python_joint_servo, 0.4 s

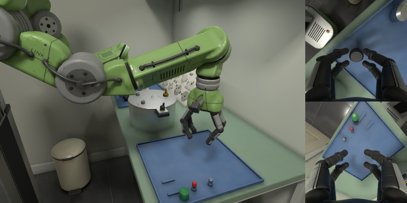R joints 12 -16 58 64 130 135 -6, 470 -279 149, 0 1 -100, -56 83 1, 39, tips 18 -28 147, 18 27 147, -18 28 146, -18 -28 146. L joints 26 5 10 85 137 124 -25, 439 369 51, 0 0 -100, 73 69 0, 34, tips 18 24 147, 18 -26 146, -18 -25 146, -18 25 147. Torso joints 844. Base. Camera 141 -639 465, 39 83 -41, 90 -43 -1
right.servo_j([0.212, -0.277, 1.018, 1.118, 2.266, 2.362, -0.112])
right.gripper.move(0.039)
right.move_thumb(0.018, -0.028, 0.147)
right.move_index(0.018, 0.027, 0.147)
right.move_middle(-0.018, 0.028, 0.146)
right.move_ring(-0.018, -0.028, 0.146)
left.servo_j([0.449, 0.079, 0.176, 1.482, 2.393, 2.160, -0.443])
left.gripper.move(0.034)
left.move_thumb(0.018, 0.024, 0.147)
left.move_index(0.018, -0.026, 0.146)
left.move_middle(-0.018, -0.025, 0.146)
left.move_ring(-0.018, 0.025, 0.147)
torso.move(0.844)
base.move(0.000, 0.000, 0.000)

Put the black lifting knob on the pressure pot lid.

right.move_thumb(0.018, -0.027, 0.147)
right.move_middle(-0.018, 0.027, 0.146)
right.move_ring(-0.018, -0.027, 0.146)
left.servo_j([0.447, 0.089, 0.148, 1.458, 2.434, 2.091, -0.400])
left.gripper.move(0.020)
left.move_thumb(0.018, 0.016, 0.147)
left.move_index(0.018, -0.019, 0.146)
left.move_middle(-0.018, -0.019, 0.146)
left.move_ring(-0.018, 0.017, 0.147)
